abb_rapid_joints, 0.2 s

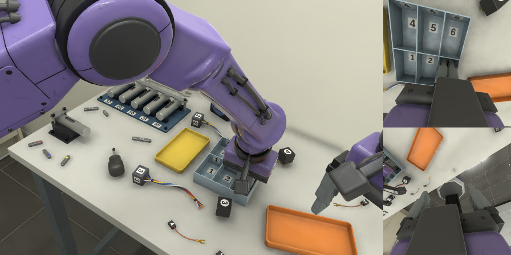R joints 133 5 48 77 117 88 -159, 535 -23 216, 0 0 -100, 0 -100 0, 94. L joints 123 -13 -6 80 19 -38 37, 618 215 18, 19 9 -98, 42 -91 0, 6. Torso joints 748. Base. Camera 221 -66 544, 49 60 -63, 81 -58 8
T_ROB_R: MoveAbsJ [132.8,5.0,47.8,76.7,117.0,87.7,-158.9], vmax, fine, tool0;
T_ROB_R: g_MoveTo 94.0;
T_ROB_L: MoveAbsJ [122.8,-12.6,-5.5,79.5,18.6,-38.5,36.6], vmax, fine, tool0;
T_ROB_L: g_MoveTo 6.3;
Set_torso [747.9];
Set_base [0.0,0.0,0.0];

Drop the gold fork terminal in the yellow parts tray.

T_ROB_R: MoveAbsJ [132.8,4.9,47.8,76.6,117.0,87.7,-159.0], vmax, fine, tool0;
T_ROB_L: MoveAbsJ [123.2,-13.0,-5.3,80.4,18.6,-38.0,36.6], vmax, fine, tool0;
T_ROB_L: g_MoveTo 8.2;
Set_base [0.1,0.0,0.0];
